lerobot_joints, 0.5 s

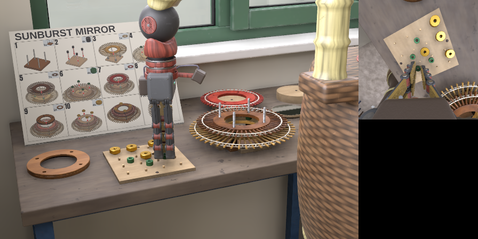R joints -47 25 47 91 0 17 -25, 365 354 41, 0 0 -100, 95 -32 0, 14. Torso joints 320. Camera -647 569 474, 92 -23 -33, -25 -97 -3
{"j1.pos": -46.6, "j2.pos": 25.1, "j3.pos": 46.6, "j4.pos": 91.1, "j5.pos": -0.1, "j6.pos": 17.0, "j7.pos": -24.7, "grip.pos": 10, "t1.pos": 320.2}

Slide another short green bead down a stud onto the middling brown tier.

{"j1.pos": -43.2, "j2.pos": 14.1, "j3.pos": 44.1, "j4.pos": 98.9, "j5.pos": 0.0, "j6.pos": 22.9, "j7.pos": -28.2, "grip.pos": 7, "t1.pos": 320.3}
